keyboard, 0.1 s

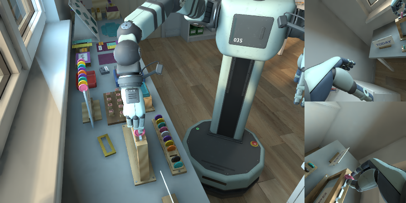R -47 445 454, 0 100 2, 13 2 -99, 5, tips 14 27 104, 13 52 106, 5 38 54, -9 36 48. L 339 323 448, 0 100 0, 39 0 92, 81, tips 13 10 103, 18 -89 104, 3 -89 105, -11 -90 102. Base. Camera 1395, -2 62 79, 100 3 0

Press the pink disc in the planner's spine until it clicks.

R> thumb -2 1 0 middle 0 -1 4 ring 0 -1 2
